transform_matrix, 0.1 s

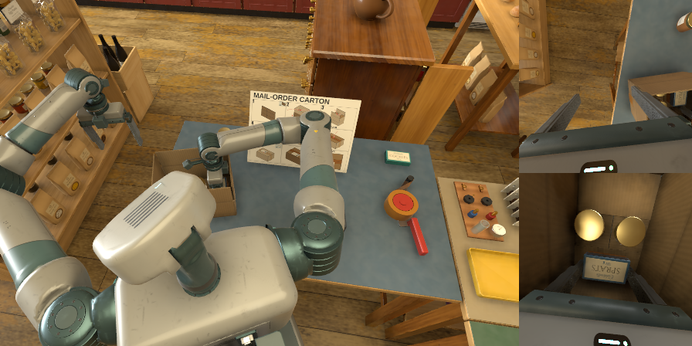R 503 -87 55, 0 0 -100, 98 -20 0, 99. L 686 204 238, 0 0 -100, -20 -98 0, 122. Base. Camera -113 -59 1029, 54 -17 -82, -32 -95 -2
right matrix: 0.204 0.979 0.000 0.503 0.979 -0.204 -0.003 -0.087 -0.003 0.001 -1.000 0.055; gripper: 0.099
left matrix: 0.979 -0.203 0.000 0.686 -0.203 -0.979 -0.001 0.204 0.000 0.001 -1.000 0.238; gripper: 0.122
base: 0.000 0.000 0.000

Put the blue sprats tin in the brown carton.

right matrix: 0.205 0.979 0.001 0.503 0.979 -0.205 -0.002 -0.086 -0.002 0.002 -1.000 0.051; gripper: 0.086
left matrix: 0.979 -0.203 -0.001 0.686 -0.203 -0.979 0.000 0.205 -0.001 0.000 -1.000 0.237
